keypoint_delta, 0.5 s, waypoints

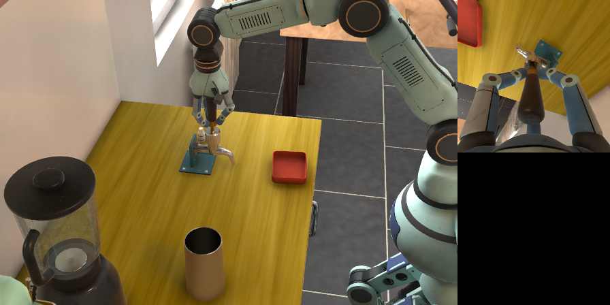R -58 857 1202, 1 100 0, -97 1 24, 18, tips 0 -21 146, 14 8 147, -12 7 147. Base. Camera 1906, -1 63 78, 100 1 0

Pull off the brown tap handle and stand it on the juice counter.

R501478502491500493511500506t500525487i471480478m527484479
